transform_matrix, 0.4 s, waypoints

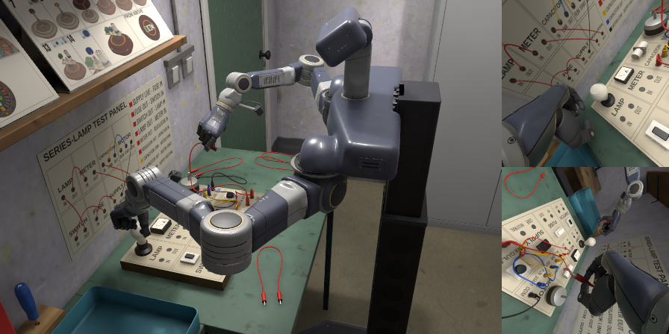R 502 -117 226, 46 0 -89, 0 100 0, 0, tips 18 36 105, 19 56 107, 7 45 63, -10 42 56, -22 42 51. L 553 264 160, 0 0 -100, -90 43 0, 10, tips 18 -29 106, 18 -65 108, 6 -43 74, -10 -41 66, -22 -39 59. Base. Camera -44 1039 874, 28 -82 -50, -95 -30 -5
right matrix: -0.890 -0.001 0.457 0.502 -0.002 1.000 -0.002 -0.117 -0.457 -0.003 -0.890 0.226; gripper: 0.000; thumb: 0.018 0.036 0.105; index: 0.019 0.056 0.107; middle: 0.007 0.045 0.063; ring: -0.010 0.042 0.056; little: -0.022 0.042 0.051
left matrix: -0.426 -0.905 0.000 0.553 -0.905 0.426 0.004 0.264 -0.003 0.002 -1.000 0.160; gripper: 0.010; thumb: 0.018 -0.029 0.106; index: 0.018 -0.065 0.108; middle: 0.006 -0.043 0.074; ring: -0.010 -0.041 0.066; little: -0.022 -0.039 0.059
base: 0.000 0.000 0.000

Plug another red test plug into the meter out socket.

right matrix: -0.725 0.393 0.566 0.523 0.308 0.920 -0.243 -0.056 -0.616 -0.001 -0.788 0.174; thumb: 0.020 0.048 0.099; index: 0.022 0.044 0.100; middle: 0.007 0.045 0.064
left matrix: -0.426 -0.905 -0.001 0.553 -0.905 0.426 0.004 0.264 -0.003 0.003 -1.000 0.160; thumb: 0.018 -0.029 0.107; index: 0.017 -0.064 0.108; ring: -0.010 -0.040 0.065
